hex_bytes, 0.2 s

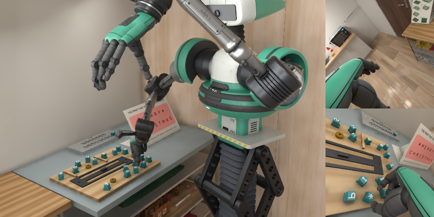R -135 658 1374, 0 100 0, -34 0 94, 14, tips 15 26 124, 15 67 125, 6 44 74, -10 40 66, -21 39 60. L -87 153 721, 0 100 0, 84 0 54, 96, tips 15 12 123, 21 -106 124, 4 -106 125, -13 -107 122, -28 -104 102. Base. Camera 728, -1 29 96, 100 3 0

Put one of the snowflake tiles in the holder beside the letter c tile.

82A7FC846800800800DA0800800800800800800800800800800800800800800800800800800800800800000800800800800800800800800800800800800800800800800800800
